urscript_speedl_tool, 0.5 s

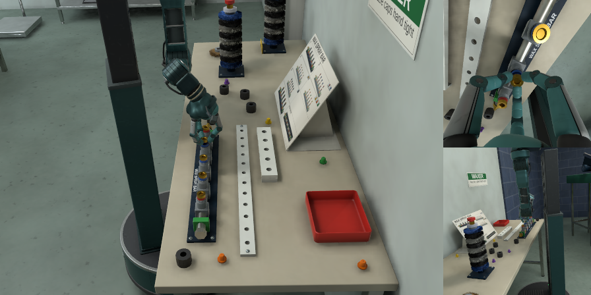R -83 783 1155, 0 100 0, -99 0 10, 19, tips 0 -18 152, 15 9 152, -15 9 152. Base. Camera 895, -2 58 81, 100 3 0

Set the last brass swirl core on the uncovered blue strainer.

speedl(in_tool([-0.001, 0.000, 0.016, 0.00, 0.00, 0.00]), a=5)
rq_move(248)
set_thumb([0.000, 0.000, 0.000])
set_index([0.002, 0.000, 0.000])
set_middle([0.000, 0.000, 0.000])
set_base([0.000, 0.000, 0.000])
